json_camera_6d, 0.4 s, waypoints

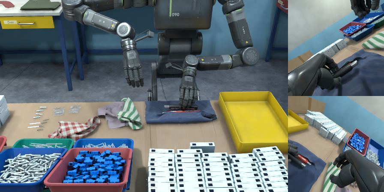R -18 -61 1308, 16 87 47, 12 45 -88, 30, tips 15 24 124, 21 69 125, 4 69 125, -13 70 122, -27 72 109. L 170 40 1378, -16 99 5, 6 -4 100, 18, tips 15 -29 125, 21 -61 125, 4 -61 125, -13 -60 122, -28 -59 110. Base. Camera 808, -1 -85 -53
{"right": {"position": [-0.018, -0.061, 1.308], "rotation": [0.980, -0.199, 0.028, 0.118, 0.452, -0.884], "gripper": 0.030, "thumb": [0.015, 0.024, 0.124], "index": [0.021, 0.069, 0.125], "middle": [0.004, 0.069, 0.125], "ring": [-0.013, 0.070, 0.122], "little": [-0.027, 0.072, 0.109]}, "left": {"position": [0.170, 0.040, 1.378], "rotation": [-0.985, -0.167, 0.053, 0.060, -0.039, 0.997], "gripper": 0.018, "thumb": [0.015, -0.029, 0.125], "index": [0.021, -0.061, 0.125], "middle": [0.004, -0.061, 0.125], "ring": [-0.013, -0.060, 0.122], "little": [-0.028, -0.059, 0.110]}, "base": [0.000, 0.000, 0.000]}

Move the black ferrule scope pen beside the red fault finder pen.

{"right": {"position": [-0.018, -0.061, 1.308], "rotation": [0.980, -0.199, 0.028, 0.118, 0.453, -0.884], "gripper": 0.030, "thumb": [0.015, 0.024, 0.124], "index": [0.021, 0.069, 0.125], "middle": [0.004, 0.070, 0.125], "ring": [-0.013, 0.070, 0.121], "little": [-0.027, 0.072, 0.109]}, "left": {"position": [0.171, 0.049, 1.382], "rotation": [-0.985, -0.167, 0.050, 0.060, -0.056, 0.997], "gripper": 0.003, "thumb": [0.014, -0.043, 0.121], "index": [0.021, -0.055, 0.122], "middle": [0.004, -0.058, 0.124], "ring": [-0.012, -0.057, 0.121], "little": [-0.028, -0.059, 0.110]}, "base": [0.000, 0.000, 0.000]}
